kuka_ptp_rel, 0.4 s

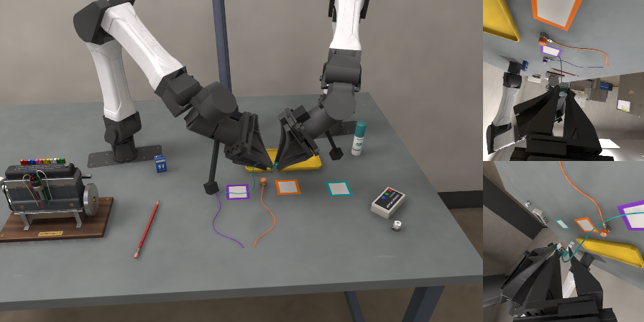R joints 41 -2 129 5 51 -85, 320 27 105, 1 85 -53, -58 -42 -69, 18. L joints 24 -2 122 29 40 -50, 323 62 105, -1 -83 -55, 100 1 -2, 14. Camera 1022 -174 656, -79 16 -59, 21 98 -1

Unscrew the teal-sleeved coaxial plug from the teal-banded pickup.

R: PTP_REL {A1 -0.94, A2 2.49, A3 -5.29, A4 3.53, A5 -1.13, A6 27.52}
R: GRIP(18.0)
L: GRIP(4.2)
